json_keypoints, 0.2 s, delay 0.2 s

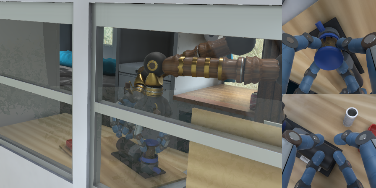R 769 -244 106, 65 30 -70, -16 -85 -51, 34, tips 0 -27 179, 27 0 179, 0 26 179, -27 0 179. L 778 -73 109, 1 0 -100, 99 14 0, 49, tips 0 34 178, 34 0 178, 0 -34 178, -34 0 178. Base. Camera 1548 743 538, -64 -73 -22, -76 65 5
{"right": {"points": [690.6, -279.8, 189.3, 773.0, -221.2, 119.3, 764.6, -266.4, 92.0], "thumb": [0.0, -26.7, 179.1], "index": [26.8, 0.0, 178.6], "middle": [0.0, 26.4, 178.5], "ring": [-26.9, -0.3, 178.6]}, "left": {"points": [776.9, -72.8, 229.3, 811.5, -68.5, 109.4, 743.6, -77.9, 109.1], "thumb": [0.0, 33.8, 177.8], "index": [34.2, 0.2, 177.9], "middle": [-0.4, -34.3, 177.6], "ring": [-34.0, 0.1, 177.7]}, "base": [0.0, 0.0, 0.000]}

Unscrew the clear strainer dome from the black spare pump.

{"right": {"points": [690.5, -279.3, 187.5, 772.8, -221.2, 117.1, 764.4, -266.2, 90.2], "thumb": [0.0, -26.3, 178.6], "index": [27.1, 0.0, 178.7], "middle": [0.0, 26.7, 178.7], "ring": [-35.9, 5.2, 181.9]}, "left": {"points": [777.3, -73.2, 230.4, 794.4, -51.7, 110.5, 761.3, -94.4, 110.3], "thumb": [0.0, 20.9, 171.8], "index": [13.6, -0.8, 168.1], "middle": [0.3, -14.9, 168.5], "ring": [-14.7, 0.5, 168.5]}, "base": [-0.2, 0.0, 0.000]}
